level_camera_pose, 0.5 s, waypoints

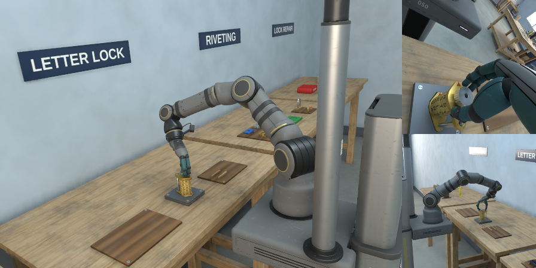R -94 493 1066, 0 100 0, 28 0 -96, 37, tips 13 14 105, 20 63 105, 6 64 106. Base. Camera 595, -2 32 95, 100 7 0
R476623516500600500528500404037t500500500i500500500m500500500 B500500500

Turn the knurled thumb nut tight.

R476623516500600500545500411026t500506500i500495500m499494500
